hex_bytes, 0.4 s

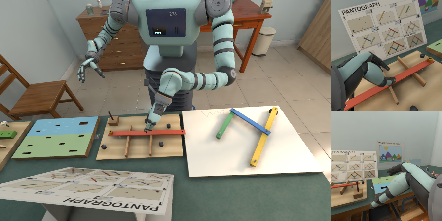R -377 423 596, 45 57 -69, -61 -37 -70, 81, tips 13 -10 103, 18 89 104, 3 90 105. L -110 485 348, -52 85 3, 4 -1 100, 14, tips 13 -21 104, 13 -58 105, 5 -36 62. Base. Camera 1380, -5 75 66, 100 7 0

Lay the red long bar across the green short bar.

8027FE8008008008000008008008008008008008008008007E17F691581A8207D6D35800800800800800800800800800800800800
